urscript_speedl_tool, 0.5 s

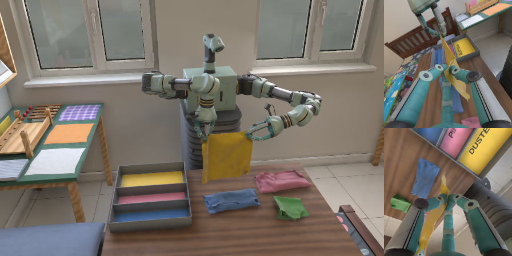R 42 686 1212, -5 100 0, -13 0 99, 0, tips 0 -9 147, 5 4 148, -5 4 148. L 238 690 1236, -94 31 -12, -16 -9 98, 0, tips 0 9 148, 8 -2 149, -2 -5 147. Base. Camera 973, -1 47 88, 100 2 0

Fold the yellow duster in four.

speedl(in_tool([-0.003, 0.002, 0.071, 0.00, 0.00, 0.00]), a=5) # right
rq_move(192) # right
set_thumb([0.000, 0.000, 0.000]) # right
set_index([0.000, 0.000, 0.000]) # right
set_middle([0.000, 0.000, 0.000]) # right
speedl(in_tool([-0.075, -0.006, 0.025, 0.00, 0.00, 0.00]), a=5) # left
rq_move(238) # left
set_thumb([0.000, 0.000, 0.000]) # left
set_index([0.000, 0.000, 0.000]) # left
set_middle([0.000, 0.000, 0.000]) # left
set_base([0.000, 0.000, 0.000])
